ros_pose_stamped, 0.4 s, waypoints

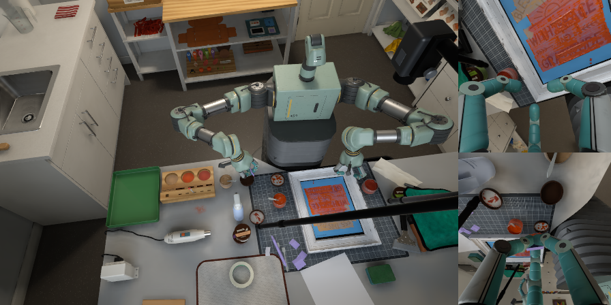R 369 -262 199, -3 34 -94, -91 38 17, 1, tips 0 -8 146, 7 0 146, -9 7 147. L 365 186 148, 15 17 -97, 14 -98 -15, 45, tips 0 30 133, 27 -15 132, -26 -15 133. Base. Camera 950 -287 1280, -53 -5 -84, 0 100 -7
right_pose: {position: {x: 0.3686, y: -0.2622, z: 0.1991}, orientation: {x: -0.533, y: 0.828, z: 0.155, w: 0.080}}
right_gripper: {position: 0.0013}
right_thumb: {thumb_x: 0.0000, thumb_y: -0.0081, thumb_z: 0.1461}
right_index: {index_x: 0.0067, index_y: 0.0003, index_z: 0.1456}
right_middle: {middle_x: -0.0089, middle_y: 0.0069, middle_z: 0.1473}
left_pose: {position: {x: 0.3654, y: 0.1861, z: 0.1484}, orientation: {x: -0.992, y: -0.062, z: -0.081, w: 0.081}}
left_gripper: {position: 0.0446}
left_thumb: {thumb_x: 0.0000, thumb_y: 0.0301, thumb_z: 0.1329}
left_index: {index_x: 0.0267, index_y: -0.0148, index_z: 0.1323}
left_middle: {middle_x: -0.0262, middle_y: -0.0153, middle_z: 0.1327}
base: {forward: 0.0000, left: 0.0000, turn_left: 0.000}

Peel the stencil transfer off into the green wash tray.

right_pose: {position: {x: 0.3683, y: -0.2625, z: 0.1991}, orientation: {x: -0.534, y: 0.827, z: 0.156, w: 0.078}}
right_gripper: {position: 0.0002}
right_thumb: {thumb_x: 0.0000, thumb_y: 0.0024, thumb_z: 0.1400}
right_index: {index_x: -0.0074, index_y: -0.0046, index_z: 0.1366}
right_middle: {middle_x: 0.0062, middle_y: -0.0049, middle_z: 0.1363}
left_pose: {position: {x: 0.3391, y: 0.1918, z: 0.0498}, orientation: {x: -0.997, y: 0.069, z: 0.031, w: 0.036}}
left_gripper: {position: 0.0449}
left_thumb: {thumb_x: 0.0000, thumb_y: 0.0298, thumb_z: 0.1329}
left_index: {index_x: 0.0266, index_y: -0.0147, index_z: 0.1324}
left_middle: {middle_x: -0.0261, middle_y: -0.0152, middle_z: 0.1328}
base: {forward: 0.0001, left: 0.0004, turn_left: 0.001}
